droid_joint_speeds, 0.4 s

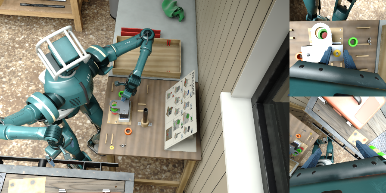R joints -5 127 33 102 -47 103 -150, 342 -338 411, 0 0 -100, 0 -100 0, 110. L joints 105 71 -113 140 -75 81 87, 233 224 123, -28 -11 -95, -35 94 0, 38. Torso joints 391. Base. Camera 980 -611 1871, -31 44 -84, 78 62 4

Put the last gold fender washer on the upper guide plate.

[0.00, 0.00, 0.00, 0.00, 0.00, 0.00, 0.00, 0.00, 0.29, 0.01, 0.11, 0.00, 0.34, 0.18, 0.02, 0.66, 0.001, 0.000, 0.000, 0.000]
